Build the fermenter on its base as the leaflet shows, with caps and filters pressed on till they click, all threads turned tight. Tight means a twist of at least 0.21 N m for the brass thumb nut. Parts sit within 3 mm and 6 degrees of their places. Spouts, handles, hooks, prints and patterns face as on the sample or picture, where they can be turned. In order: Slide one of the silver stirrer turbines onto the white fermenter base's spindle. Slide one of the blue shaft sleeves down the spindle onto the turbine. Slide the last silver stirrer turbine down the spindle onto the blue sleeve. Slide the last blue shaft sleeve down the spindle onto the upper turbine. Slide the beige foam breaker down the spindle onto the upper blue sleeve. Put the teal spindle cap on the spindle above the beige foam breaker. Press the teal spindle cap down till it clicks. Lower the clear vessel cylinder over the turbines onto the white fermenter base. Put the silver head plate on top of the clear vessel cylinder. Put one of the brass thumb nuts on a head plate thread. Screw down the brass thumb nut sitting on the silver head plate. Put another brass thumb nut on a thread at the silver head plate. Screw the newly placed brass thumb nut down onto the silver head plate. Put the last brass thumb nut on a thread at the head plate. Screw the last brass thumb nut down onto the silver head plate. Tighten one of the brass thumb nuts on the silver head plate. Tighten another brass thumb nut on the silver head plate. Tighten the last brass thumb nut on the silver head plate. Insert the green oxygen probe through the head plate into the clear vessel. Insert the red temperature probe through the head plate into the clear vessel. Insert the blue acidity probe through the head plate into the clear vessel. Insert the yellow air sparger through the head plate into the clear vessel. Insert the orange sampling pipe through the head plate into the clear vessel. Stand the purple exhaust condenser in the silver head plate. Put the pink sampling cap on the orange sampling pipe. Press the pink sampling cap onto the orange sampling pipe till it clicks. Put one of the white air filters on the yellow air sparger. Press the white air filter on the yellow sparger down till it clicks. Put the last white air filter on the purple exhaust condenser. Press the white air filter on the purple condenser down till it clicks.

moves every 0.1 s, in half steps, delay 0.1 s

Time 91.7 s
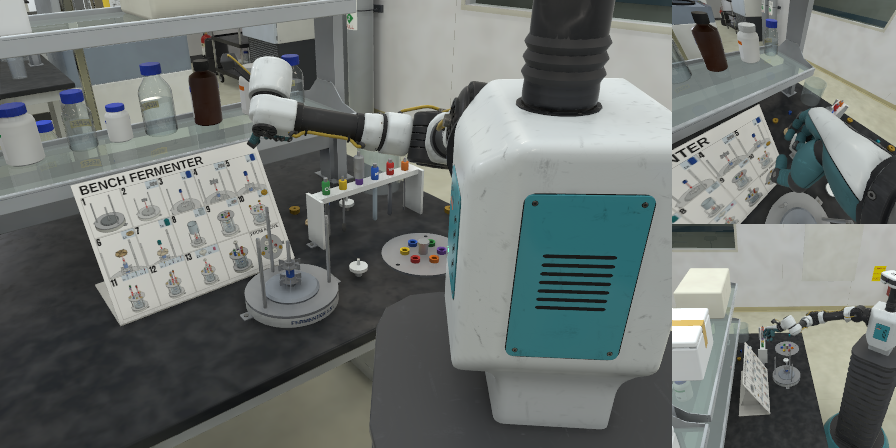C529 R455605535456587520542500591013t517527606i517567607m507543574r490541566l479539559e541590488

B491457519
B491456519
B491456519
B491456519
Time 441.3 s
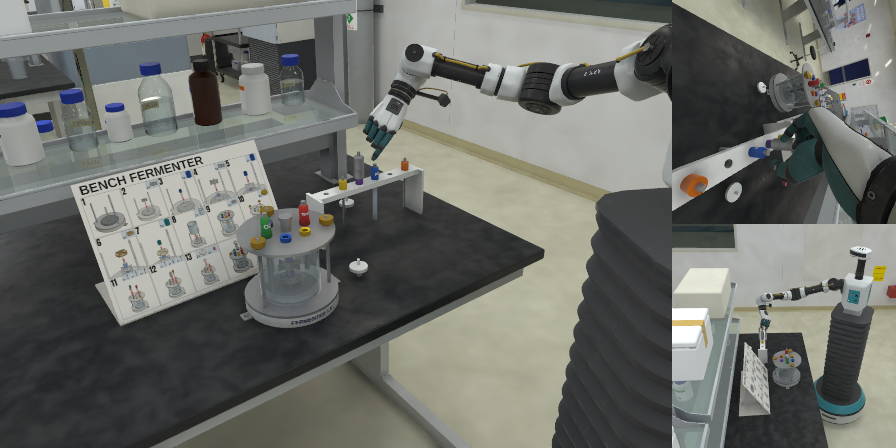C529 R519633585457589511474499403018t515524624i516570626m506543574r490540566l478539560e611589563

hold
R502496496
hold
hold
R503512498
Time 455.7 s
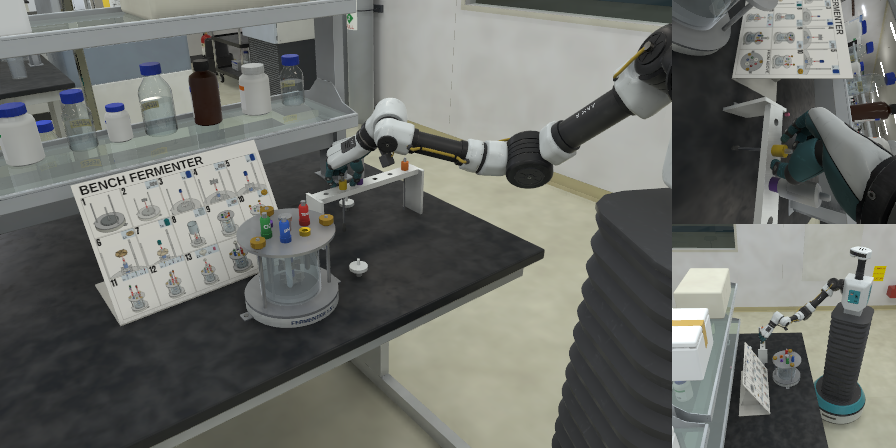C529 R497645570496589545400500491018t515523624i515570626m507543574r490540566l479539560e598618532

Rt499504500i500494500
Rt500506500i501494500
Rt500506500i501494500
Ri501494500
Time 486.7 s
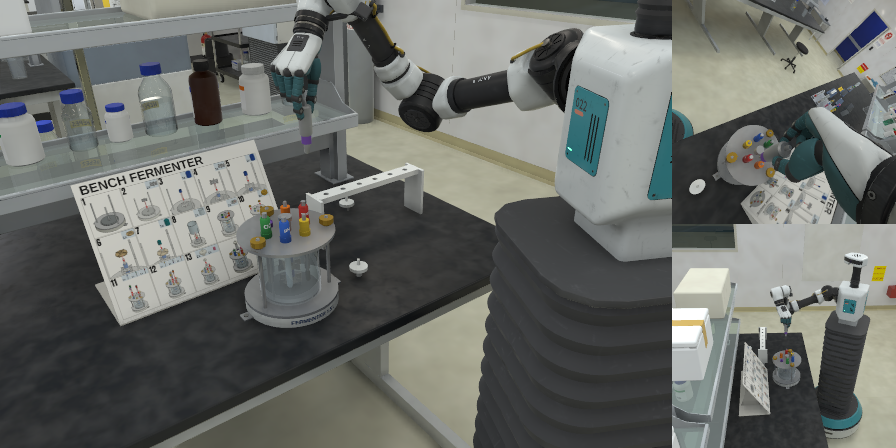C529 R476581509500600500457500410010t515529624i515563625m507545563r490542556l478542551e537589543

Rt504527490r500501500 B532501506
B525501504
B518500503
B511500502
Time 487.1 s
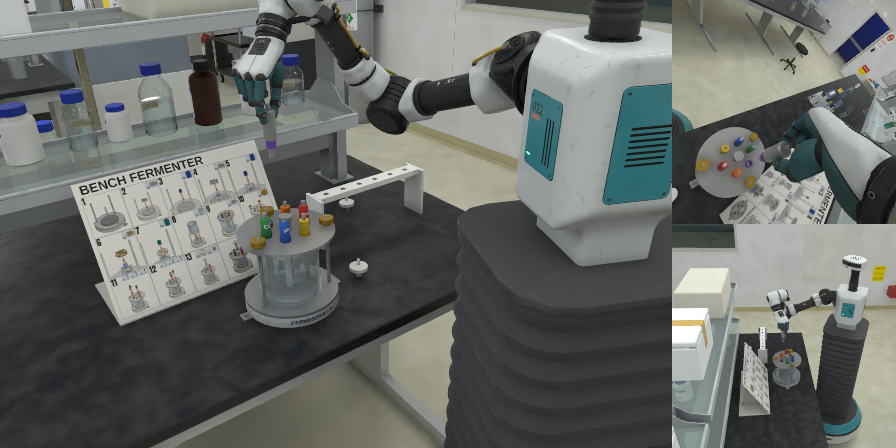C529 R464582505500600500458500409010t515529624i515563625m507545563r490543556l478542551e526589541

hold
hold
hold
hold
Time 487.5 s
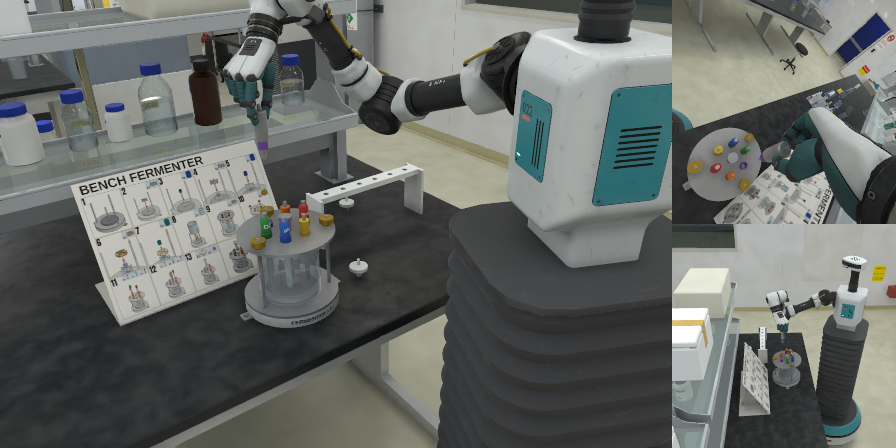C529 R461581504500600500458500409010t515529624i515563625m507545563r490543556l478542551e523589541

hold
R498498497
R501502497
R503514498e506514506
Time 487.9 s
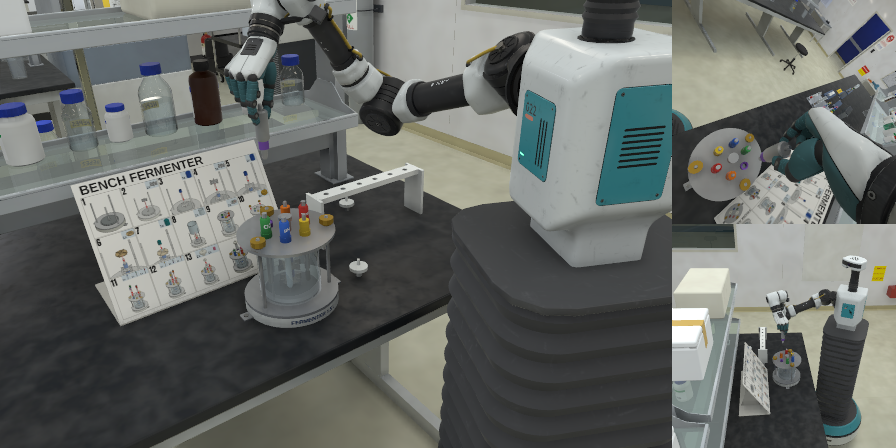C529 R461581504500600500458500409010t515529624i515563625m507545563r490543556l478542551e523589540

R503532498e504532507
R503550498e507546508
R502550499e507546508
R502544499e505542509
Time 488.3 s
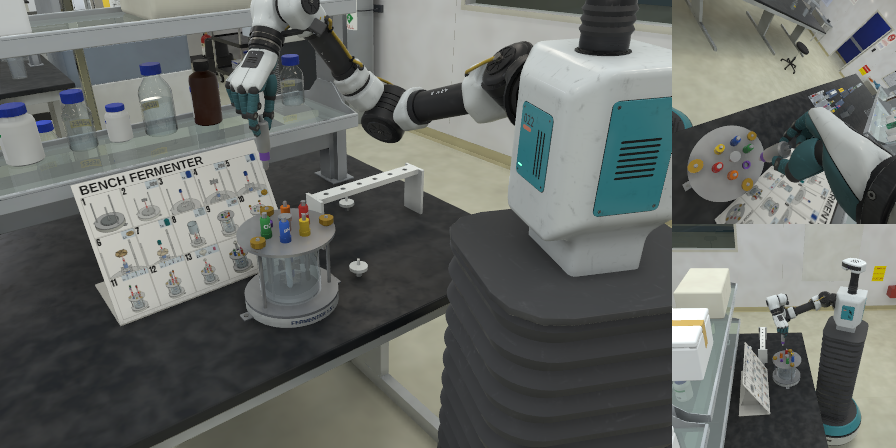C529 R461590504500600500458500409010t515529624i515563625m507545563r490543556l478542551e524597541

R501540497e502542508
R502538496e501540506
R502538496e502540508
R503534498e501538509
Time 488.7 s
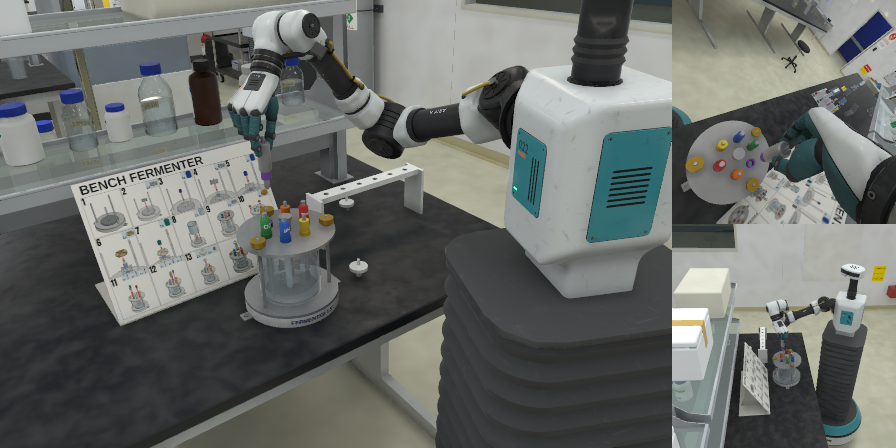C529 R461599504500600500458500409010t515529624i515563625m507545563r490543556l478542551e524606542

R503524498e496534505
hold
hold
R503492498
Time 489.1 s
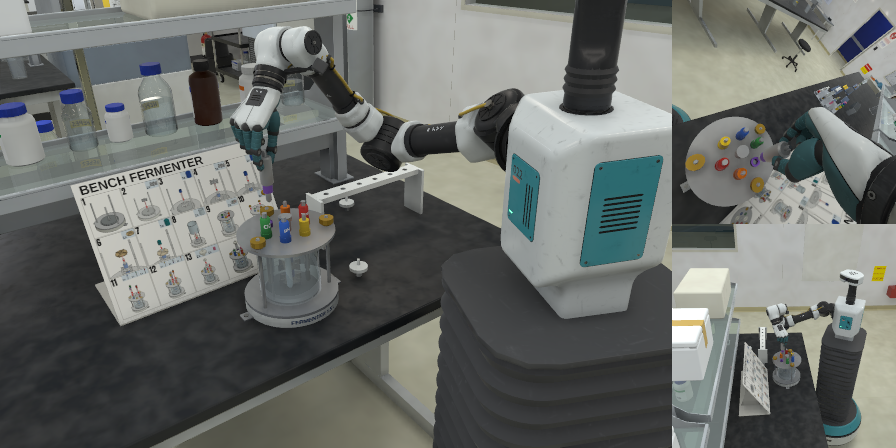C529 R461604504500600500458500409010t515529624i515563625m507545563r490543556l478542551e523611542

hold
hold
hold
R499502498500506500500
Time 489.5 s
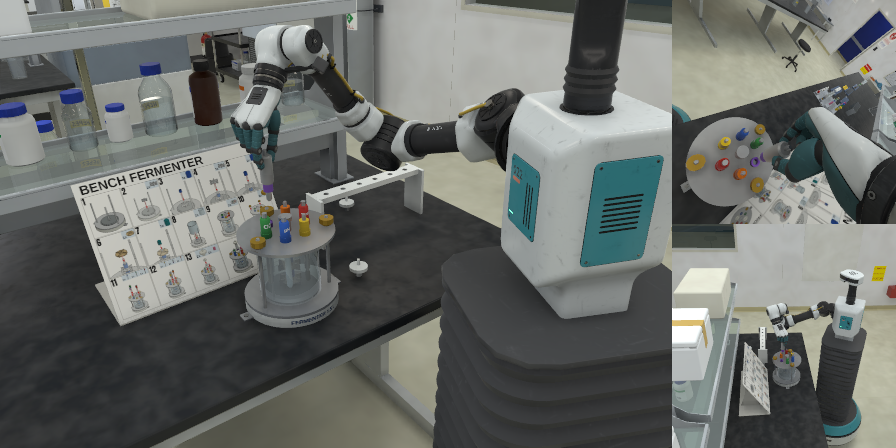C529 R461604504500600500458500409010t515529624i515563625m507545563r490543556l478542551e524610543

R497510499501512502500
R496526500501520502500
R494538501503522501500
R495542499502518499500
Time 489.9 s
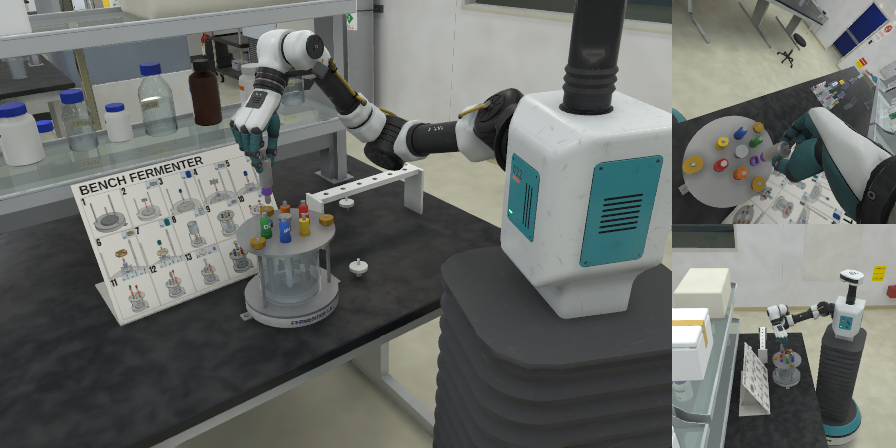C529 R460608504499600500450500414010t515529624i515563625m507545563r490543556l478542551e528611545

R497534495500512500500
R500520496
R501506497500502500500
hold
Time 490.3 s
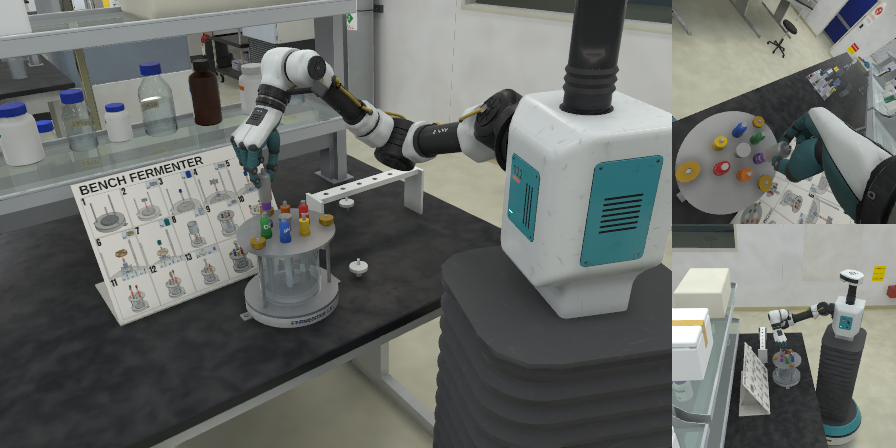C529 R459614504500600500443500417010t515529624i515563625m507545563r490543556l478542551e531613547

hold
hold
R500500496
R499504494
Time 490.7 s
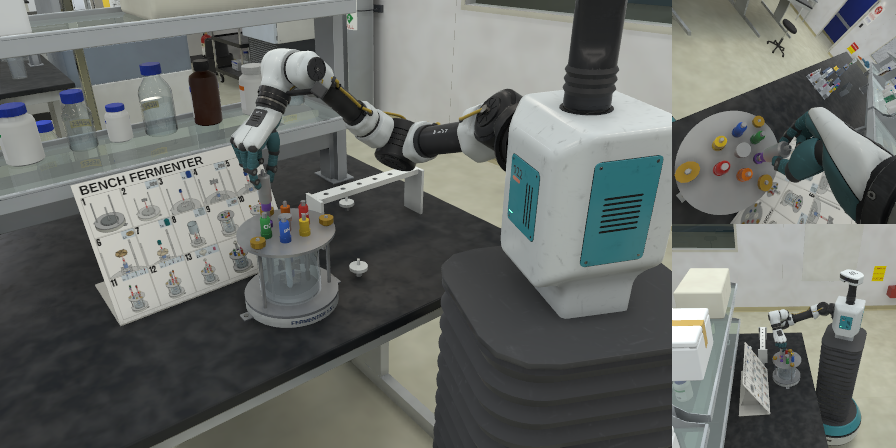C529 R459614504500600500443500418010t515529624i515563625m507545563r490543556l478542551e531613547

R500506496
R501506497
R502506499
R502506496
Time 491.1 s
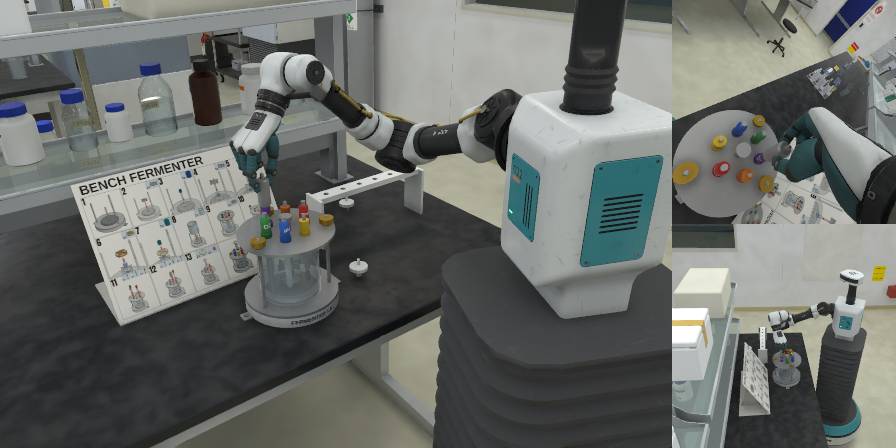C529 R459616504500600500443500418010t515529624i515563625m507545563r490543556l478542551e531614546

R502506496
R501506497
R502506499
R502508499
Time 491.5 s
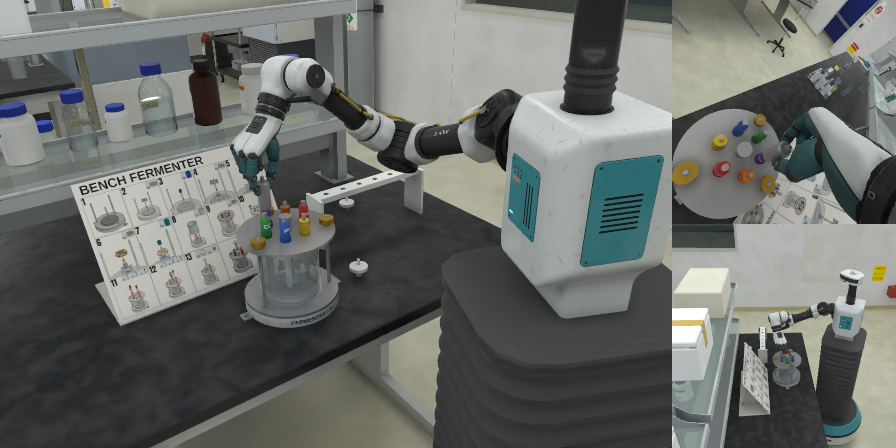C529 R459617504500600500443500418010t515529624i515563625m507545563r490543556l478542551e532614547

R501508497
hold
hold
R501504497
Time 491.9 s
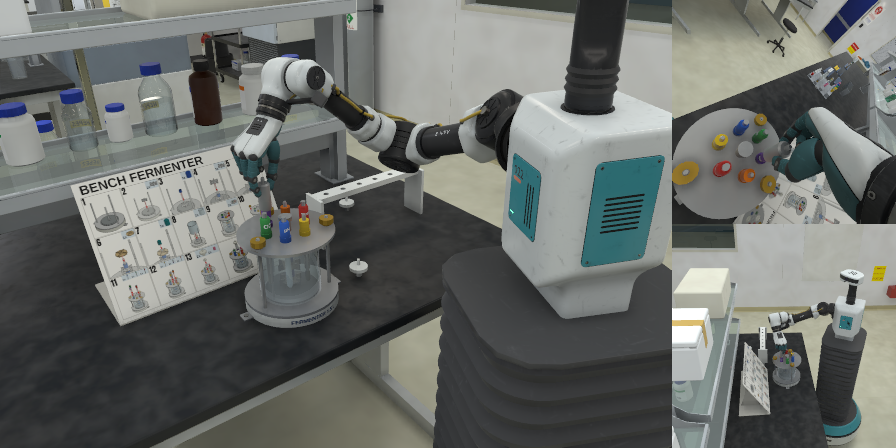C529 R459618504500600501443500418010t515529624i515563625m507545563r490543556l478542551e532614547

hold
R502506499
R502510499
R502514499
R501516497
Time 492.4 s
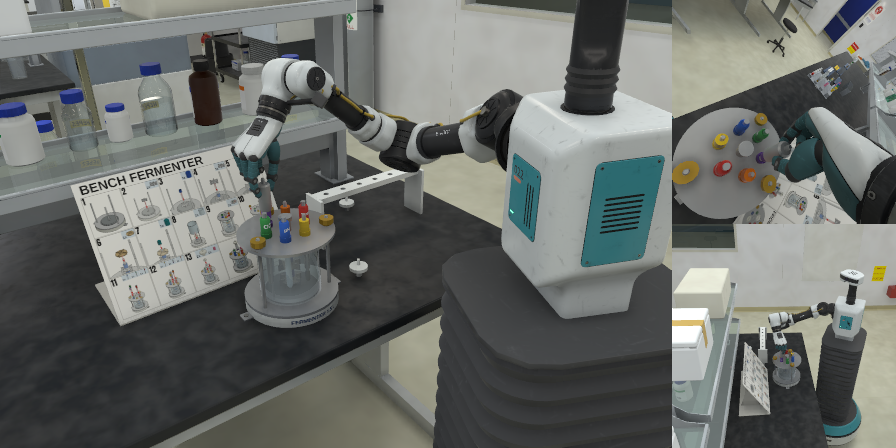C529 R459619504500600500443500418010t515529624i515563625m507545563r490543556l478542551e533614547

R502518499
R502518499
R502514499
hold
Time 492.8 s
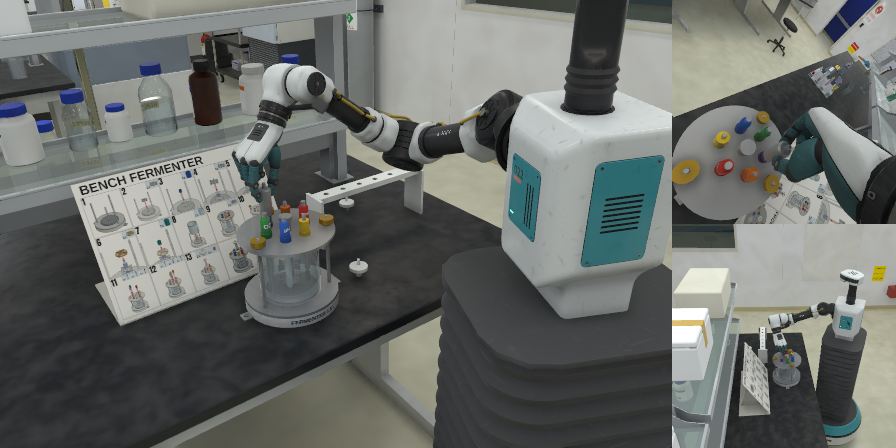C529 R459621504499600500443500418010t515529624i515563625m507545563r490543556l478542551e535614549

hold
R501502497t502520493i504479492
R501496497t500507498i501493498
R501494497t500499500i500501500
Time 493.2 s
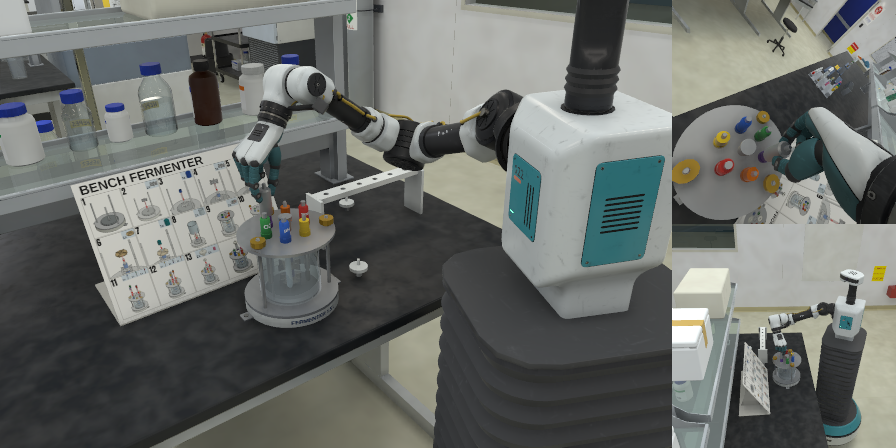C529 R459621504500600500443500418011t516528624i516563625m507545563r490543556l478542551e535614548

Rt500497500i499503500
Rt500495500i500505500
R502494496t500492500i500509500m500499505r500499502l501498502
R502482496t500495501i500507500m500498507r500498506l500499503
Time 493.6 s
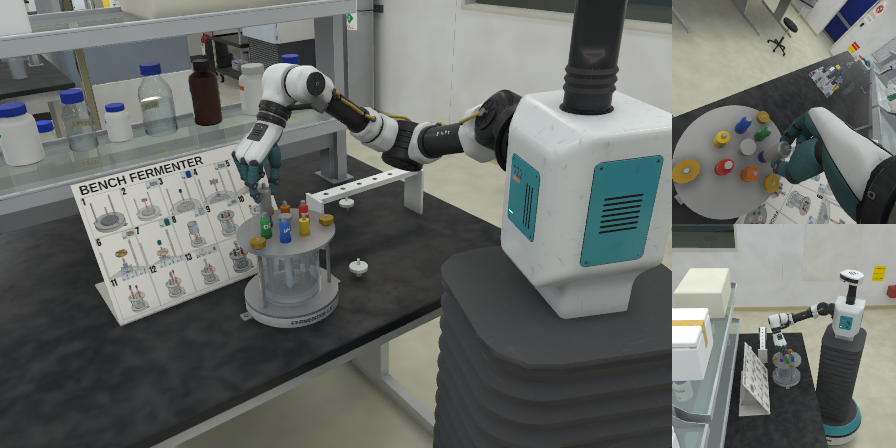C529 R459621504500600500443500418019t515523624i516569626m507545564r490542557l478541551e534614548

R501470497m499499508r500499504l501498506
R501458497m499500506r500499503
R501454497m500500504r500500502l500500502
R502458499i500499500m500500503r500500502l500500502
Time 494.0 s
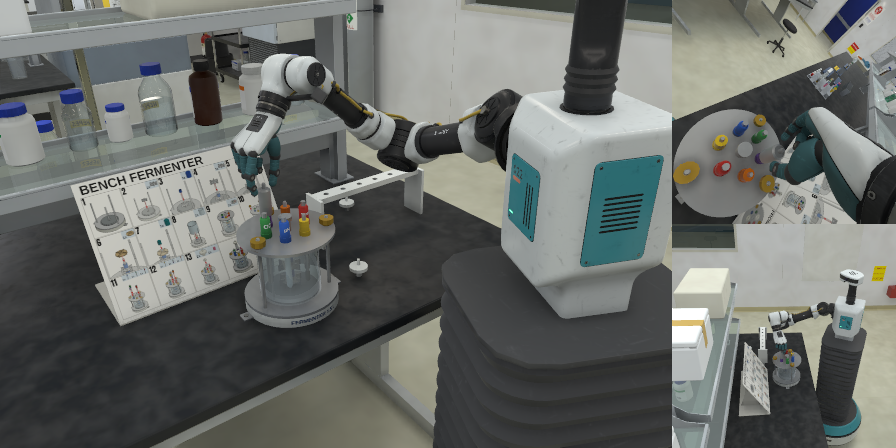C529 R459614504500600500443500418023t515520625i516574625m506544572r490541562l479539557e531613546

R502466499r500500502
R503480498r500500502l501499502
Rr500500502
Rr500500502
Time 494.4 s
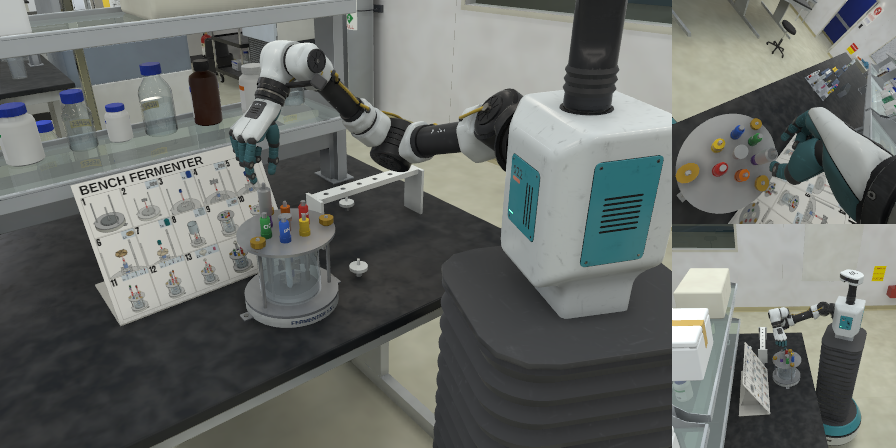C529 R459610504500600500443500418023t515520625i516573625m506543574r490541564l479539559e528612545

R501496497l500500501
hold
hold
R500484512501506497500t500505499i500497499
R498472527500514496500t501514497i501488497m500500498r500500499l501501498
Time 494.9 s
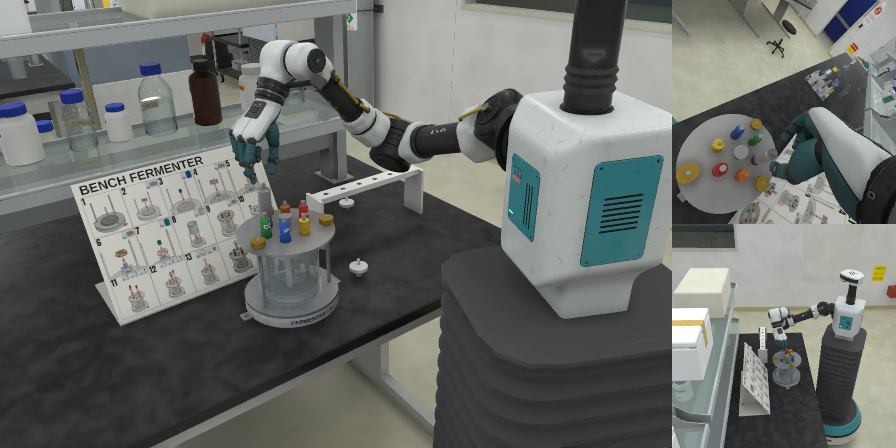C529 R459610504500600500443500418022t515520625i516573625m506543574r490541565l478539560e528612545

R495468545500522493500t500506499i500495499m500501500r500499500l501500500
R495476557501526490500t501513497i501488498m500500498r500500498l500500498
R494482571503532489500t499494502i499505502m500500501r500500501l500500501
R492488582504536488500m500500501r500500501
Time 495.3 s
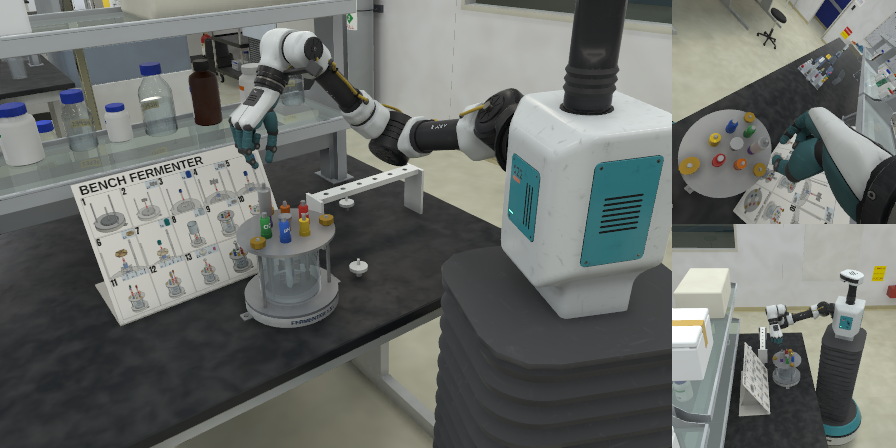C529 R458605514506600500431504427005t516533622i516562624m506544573r490540564l479539558e529607548

R491496592505540490500t499491502
R491502597509538492500m500500501
R492508606515536493500
R494512609518532496500
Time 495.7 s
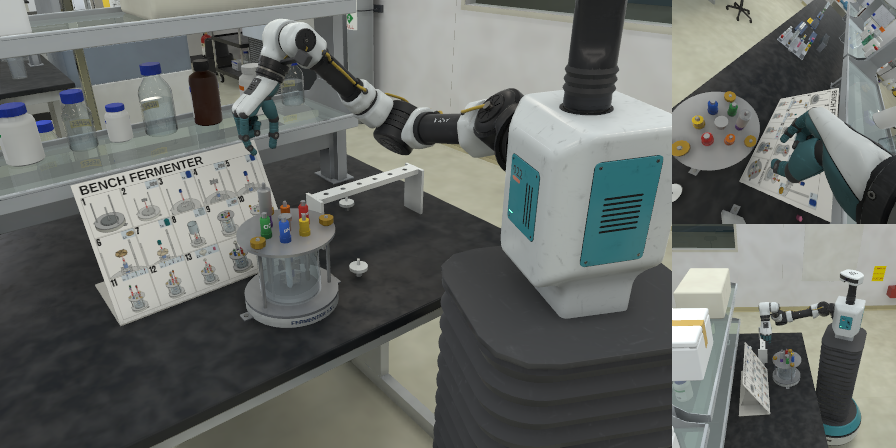C529 R456605533513599502415512448017t515524625i515569626m506544574r490540566l479539560e532603551

R498518609527524498500
R505524605533516496500
R513528598538506493500
R521530588538496489500
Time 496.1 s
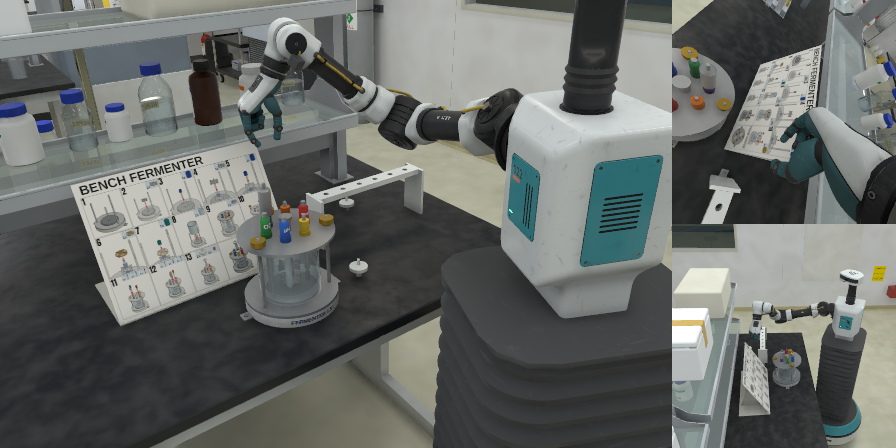C529 R456610556517597517409522465017t515524625i515570626m506544574r490540566l479539560e534602553

R527532575536488485500
R532534565532482480500
R534536556529478478500
R533538550524476478500
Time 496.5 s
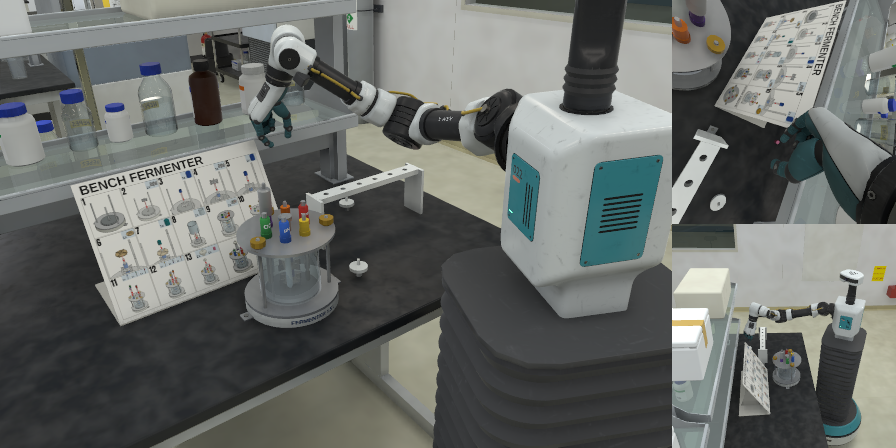C529 R462617572525588541416540465017t515524625i515570626m506544574r490540566l479539560e537603554

R529542543521472478500
R525548537520470479500
R519556528517468478500
R516560526516468481500
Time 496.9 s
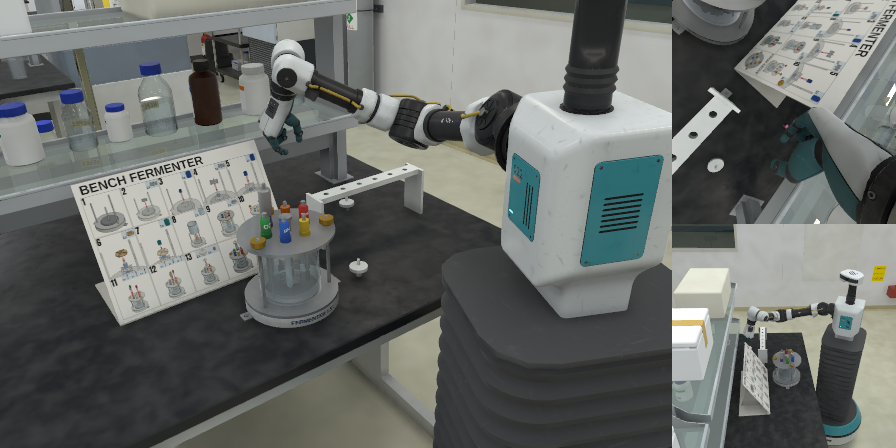C529 R467626582528577558431558457017t515524625i515570626m506544574r490540566l479539560e540605555

R509566523514466484500
R503568524514466489500
R495568526515464493500
R488568526514462501500
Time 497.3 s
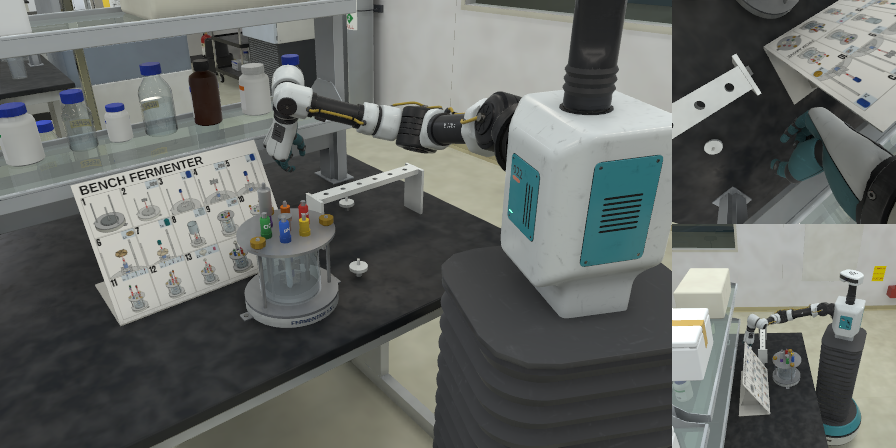C529 R468639588521568571448569449017t515524625i515570626m506544574r490540566l479539560e543609555

R482566528514462508500
R475564529514464512500
R471558529511466519500
R467556527509466523500
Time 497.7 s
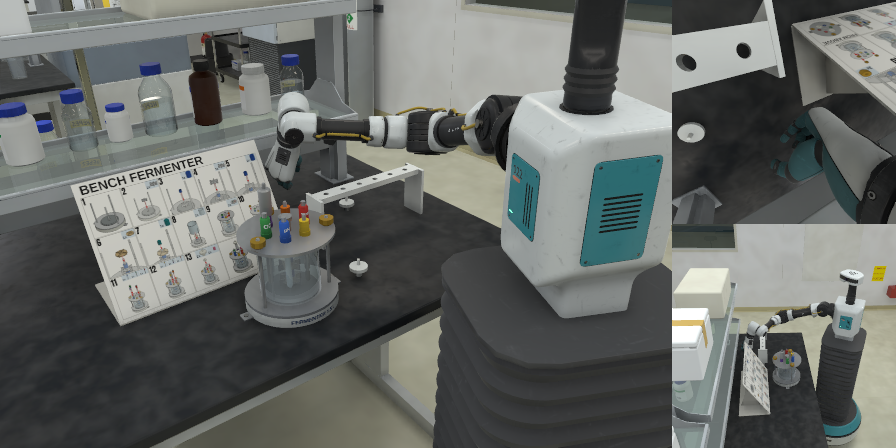C529 R463653594498561580459572444017t515524625i515570626m506544574r490540566l479539560e549611556

R466548525507470526500
R463542520503472531500
R463536516499476533500
R463528513496480535500
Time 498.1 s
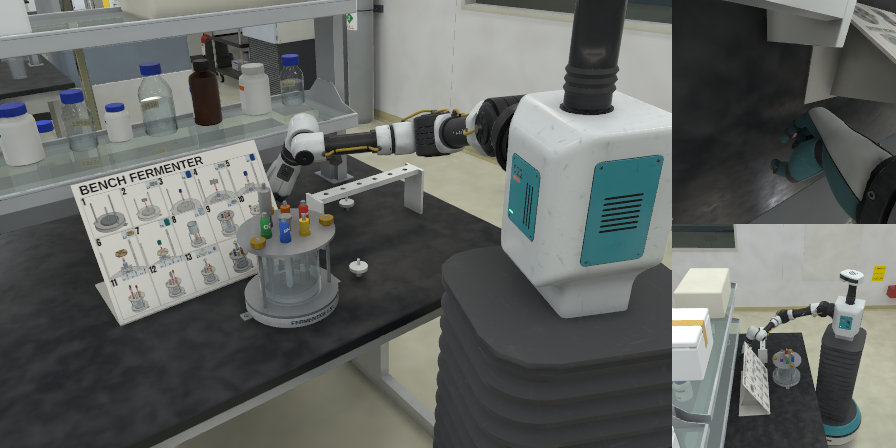C529 R454663599471555579458566438018t515524625i515570626m506544574r490540566l479539560e553611557

R464522510490486537500
R463514508486490539500
R465508505483496538500
R468506501480502536500
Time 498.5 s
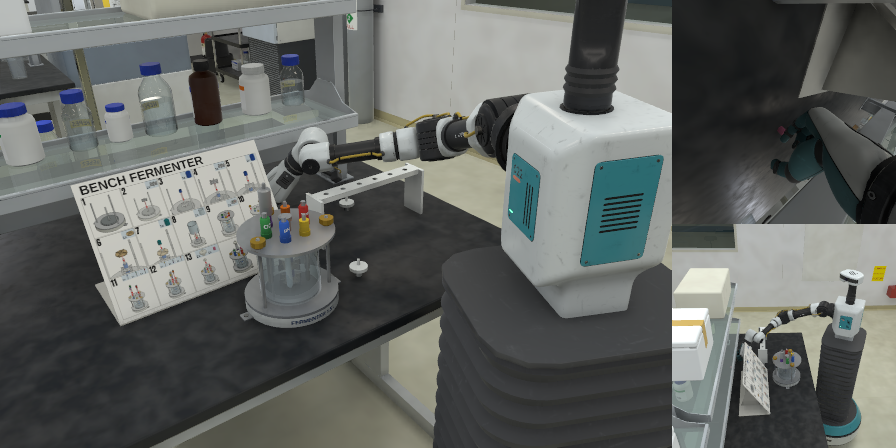C529 R446667602451550571449550430018t515524625i515570626m506544574r490540566l479539560e553615555

R470502497475506532500
R471500492472510527500
R472500489470512523500
R476504487469512519500
